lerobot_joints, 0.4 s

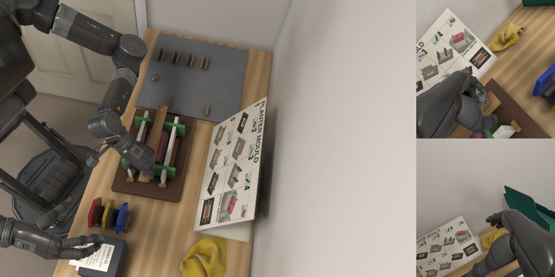R joints 46 56 -28 114 -118 52 -97, 534 -197 384, 30 82 -48, 94 -33 3, 96, tips 15 -12 123, 21 106 124, 4 106 125, -13 107 122, -28 104 102. L joints 62 22 -74 99 29 -88 74, 506 42 135, 0 0 -100, -100 -7 0, 30, tips 15 -17 124, 14 -80 125, 7 -44 74, -10 -41 66, -21 -39 59. Torso joints 376. Base. Camera 807 -282 1151, -15 47 -87, 88 46 10
{"right_j1.pos": 46.5, "right_j2.pos": 56.3, "right_j3.pos": -28.4, "right_j4.pos": 113.9, "right_j5.pos": -117.5, "right_j6.pos": 51.8, "right_j7.pos": -96.6, "right_grip.pos": 100, "right_thumb_x.pos": 15.0, "right_thumb_y.pos": -11.9, "right_thumb_z.pos": 123.1, "right_index_x.pos": 21.1, "right_index_y.pos": 105.6, "right_index_z.pos": 124.2, "right_middle_x.pos": 4.0, "right_middle_y.pos": 106.2, "right_middle_z.pos": 125.3, "right_ring_x.pos": -12.5, "right_ring_y.pos": 106.7, "right_ring_z.pos": 121.6, "right_little_x.pos": -28.1, "right_little_y.pos": 104.4, "right_little_z.pos": 102.2, "left_j1.pos": 62.1, "left_j2.pos": 22.3, "left_j3.pos": -74.1, "left_j4.pos": 99.3, "left_j5.pos": 29.4, "left_j6.pos": -87.9, "left_j7.pos": 73.6, "left_grip.pos": 32, "left_thumb_x.pos": 15.2, "left_thumb_y.pos": -16.5, "left_thumb_z.pos": 124.3, "left_index_x.pos": 14.3, "left_index_y.pos": -80.1, "left_index_z.pos": 125.4, "left_middle_x.pos": 6.6, "left_middle_y.pos": -43.9, "left_middle_z.pos": 74.4, "left_ring_x.pos": -10.0, "left_ring_y.pos": -40.7, "left_ring_z.pos": 65.9, "left_little_x.pos": -21.1, "left_little_y.pos": -39.1, "left_little_z.pos": 59.4, "t1.pos": 376.4, "forward.pos": 0.0, "left.pos": 0.0, "turn_left.pos": 0.0}

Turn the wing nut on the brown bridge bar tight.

{"right_j1.pos": 46.5, "right_j2.pos": 56.3, "right_j3.pos": -28.4, "right_j4.pos": 113.9, "right_j5.pos": -117.6, "right_j6.pos": 51.8, "right_j7.pos": -96.6, "right_grip.pos": 100, "right_thumb_x.pos": 14.9, "right_thumb_y.pos": -11.9, "right_thumb_z.pos": 123.1, "right_index_x.pos": 21.1, "right_index_y.pos": 105.6, "right_index_z.pos": 124.3, "right_middle_x.pos": 3.9, "right_middle_y.pos": 106.2, "right_middle_z.pos": 125.3, "right_ring_x.pos": -12.6, "right_ring_y.pos": 106.7, "right_ring_z.pos": 121.6, "right_little_x.pos": -28.2, "right_little_y.pos": 104.3, "right_little_z.pos": 102.2, "left_j1.pos": 63.5, "left_j2.pos": 23.3, "left_j3.pos": -72.6, "left_j4.pos": 101.1, "left_j5.pos": 30.9, "left_j6.pos": -89.6, "left_j7.pos": 72.8, "left_grip.pos": 33, "left_thumb_x.pos": 15.3, "left_thumb_y.pos": -14.8, "left_thumb_z.pos": 124.3, "left_index_x.pos": 15.6, "left_index_y.pos": -78.7, "left_index_z.pos": 125.4, "left_middle_x.pos": 6.6, "left_middle_y.pos": -43.9, "left_middle_z.pos": 74.5, "left_ring_x.pos": -10.0, "left_ring_y.pos": -40.7, "left_ring_z.pos": 66.1, "left_little_x.pos": -21.2, "left_little_y.pos": -39.0, "left_little_z.pos": 59.1, "t1.pos": 376.4, "forward.pos": 0.0, "left.pos": -0.2, "turn_left.pos": 0.0}
